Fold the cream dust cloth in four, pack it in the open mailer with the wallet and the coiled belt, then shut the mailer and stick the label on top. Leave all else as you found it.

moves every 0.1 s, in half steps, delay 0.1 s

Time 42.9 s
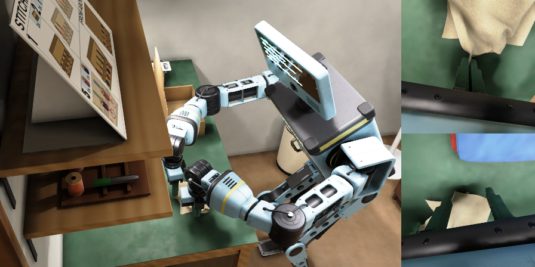C544 R496808496500600500470500596060e526760566 L519810466500600500598500519002e581757423

hold
L500500500
hold
R501500497
R505500485500502500500
R508502471500504500500
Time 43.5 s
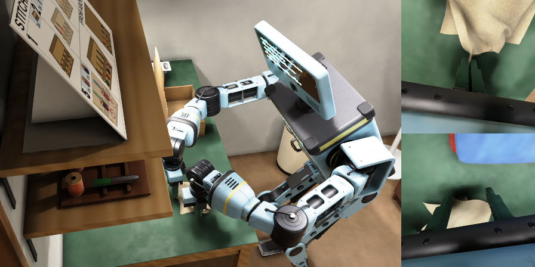C544 R496809495500600500470500596060e526762566 L519810466501600501598499521002e582757421

R509508473500504500500
R507516481500504500500
R504526491
R501532497
R500532500
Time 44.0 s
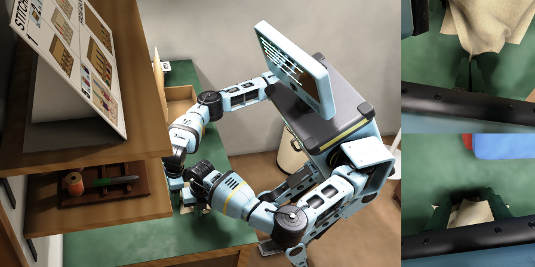C544 R498814490500600500473500596060e529763561 L519810466501600501598499521002e582757421

R500524500
R500518500
R500514500
R500512500
R500508500
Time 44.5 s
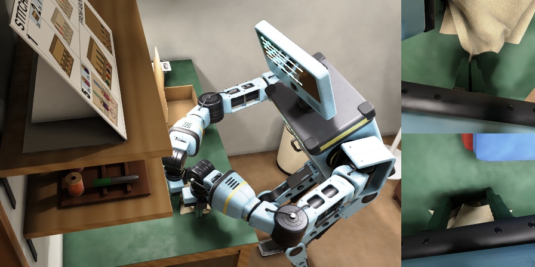C544 R498816490499600501473499596060e529765560 L520810466500600501598499521002e582757421

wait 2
R500508500497500499460
R500508500499500498460
R501506497497500499460
R503506493497500499460
R503506493497500499472
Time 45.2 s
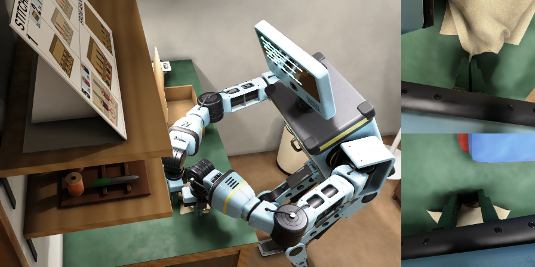C544 R497816491499600501474499596028e529765561 L520810466500600501598499521002e582757422

hold
hold
hold
R502506496499500498500
hold
hold
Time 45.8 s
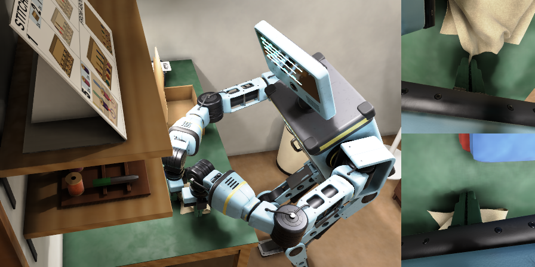C544 R497816491499600501474499596002e529765561 L520810466500600501598499521002e582757421

R504490500 L502492499
R506472506498502497500 L503480501498498501500
R506452517499506498500 L506468501
R510444524497508499500 L510462505500500500500
R517440532496512498500 L516454507503500501500
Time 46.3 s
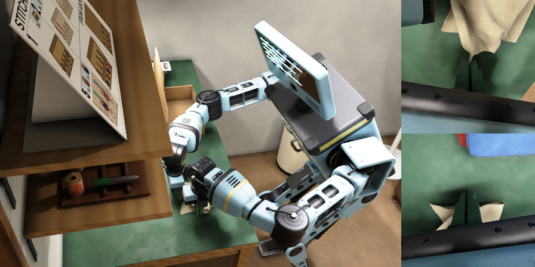C544 R499811492500600500476500597002e528763564 L520806466500600500598500522002e583755421

R521438541495514496500 L519448507506500501500
R528436549495516496500 L522444510506500501500
R531436554495518496500e482476566 L524442511506500501500
R533436557495518496500e486474568 L526442512506500501500e513470490
R535436556494518494500e490464570 L527442514507500500500
